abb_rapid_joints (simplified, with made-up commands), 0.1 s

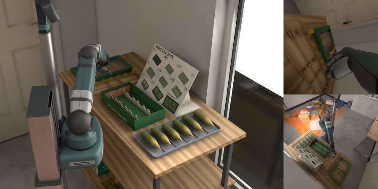R joints -78 50 74 8 -47, 229 731 977, 50 22 -84, -41 91 0, 12, tips 15 33 124, 23 61 125, 6 61 125. Torso joints 655. Base. Camera 151 -1465 2199, 11 84 -54, 99 -13 0
MoveAbsJ [-78.1,50.1,73.9,8.1,-47.2], v10, fine, tool0;
g_MoveTo 12.4;
Set_thumb [14.9,33.3,124.2];
Set_index [23.2,60.5,124.9];
Set_middle [6.1,60.7,125.2];
Set_torso [655.1];
Set_base [0.0,0.0,0.0];

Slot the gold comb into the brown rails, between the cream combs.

MoveAbsJ [-78.1,52.5,70.3,9.4,-47.2], v150, fine, tool0;
g_MoveTo 12.1;
Set_thumb [15.0,33.3,124.3];
Set_index [23.2,60.6,124.9];
Set_middle [6.4,60.2,125.3];
Set_base [-0.1,0.0,0.0];
